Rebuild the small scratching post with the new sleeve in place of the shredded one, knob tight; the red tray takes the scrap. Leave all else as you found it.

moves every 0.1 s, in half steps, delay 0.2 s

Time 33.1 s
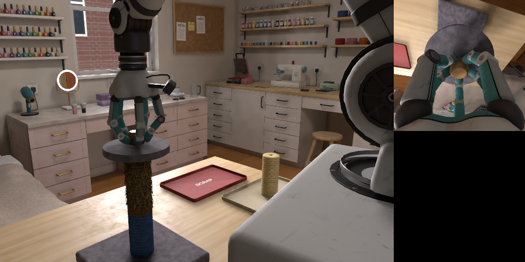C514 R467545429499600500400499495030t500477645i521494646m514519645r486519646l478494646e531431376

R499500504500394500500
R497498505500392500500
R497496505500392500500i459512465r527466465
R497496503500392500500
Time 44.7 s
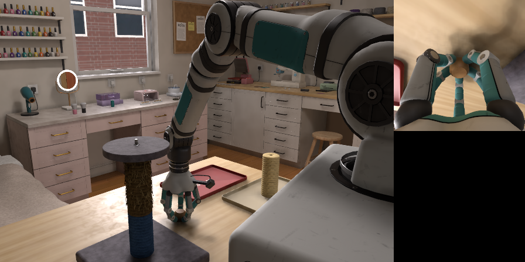C514 R488623482500600501404500471029t500476645i522493645m513519646r487517646l478493645e522490424

Rm481463468r524466466
R497504505t500517491i477510486m488479487r514480486l524504487
Rt500499500i499500500m500499500r500499500l501500500
R497502505500502500500i500500501m500501500r499500500l500499500
Ri500501500l500500499
Rt500500499i500501499m500500499r500500499l500500499
Ri500500499r500500499
Rt500496499i504499499m503503499r498504499l496498499
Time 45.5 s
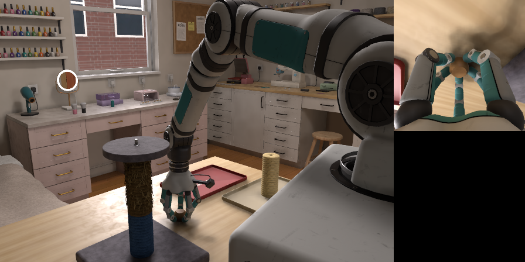C514 R488623482499600501404500472034t500473646i525492647m514521647r485519647l476492646e522490424

Rt500493500i506498500m506506500r495508500l493497500
Rt500494501i506498500
Rt500497501i504499501m503503501r497504501
R499494504t500496501i505499501m503504501r497504501l495499501
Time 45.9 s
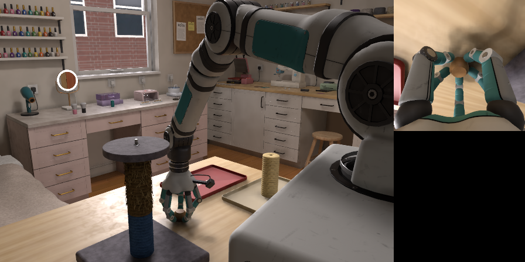C514 R488623482500600501404500472042t500470645i527491646m516523646r484522646l473491645e522490424

R499480504500502500500t500493500i507498500m504506500r496506500l493498500
R499456504501504502500t500490500i509497500m506508500r494508500l491497500
R497436503505506503500t500489500i511497500m507509500r493509500l489496500
R497420497515506508500t500489500i511496500m507509500r493509500l489496500
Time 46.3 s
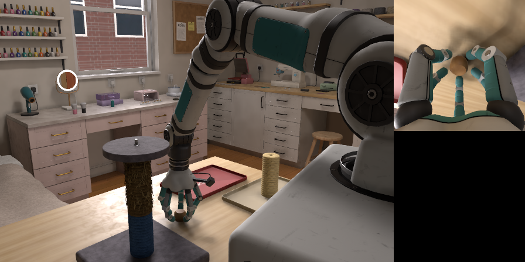C514 R488620482499600501404500472056t500463646i534489647m521529647r479529647l466489646e522487423

R495412491525506513500t500489500i511496500m507509500r493509500l489496500
R496408487531506518500t500489500i511496500m507509500r493510500l489497500
R494408487532506517500t500489500i511496500m507510500r493510500l489497500
R494404487530506516500t500489500i512496500m507510500r493510500l488496500
